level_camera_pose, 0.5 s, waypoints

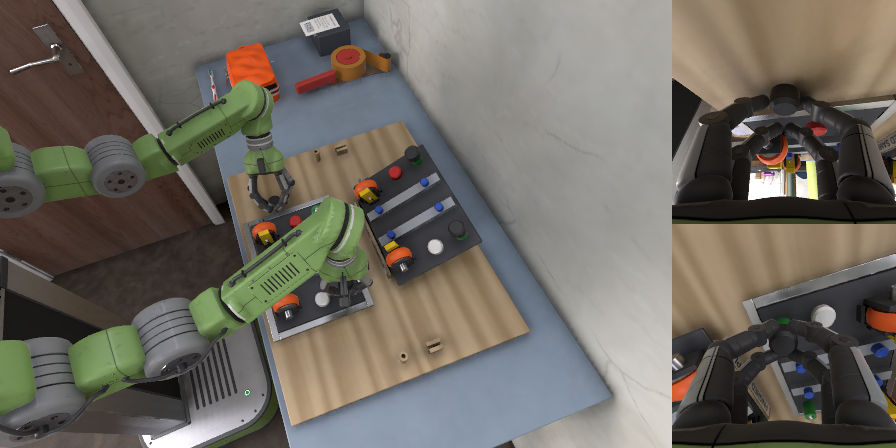R -42 782 294, 0 100 0, -100 0 -8, 8, tips 19 -12 144, 18 11 144, -18 10 144, -18 -12 144. L -222 813 522, 4 87 -50, 100 0 8, 33, tips 18 25 146, 18 -24 146, -18 -8 147, -18 9 147. Base. Camera 856, -7 87 49, 100 8 0
R490696324500600500400500492008t500500500i500500500m500500500r500500500 L444703380504587450600500508033t500500500i500500500m500500500r500500500 B500500500

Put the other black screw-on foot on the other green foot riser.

R490696324500600500400500491000t498514494i502476487m502477488r502525487 L444703380504587450600500508016t500493498i500511497m500512495r500486495
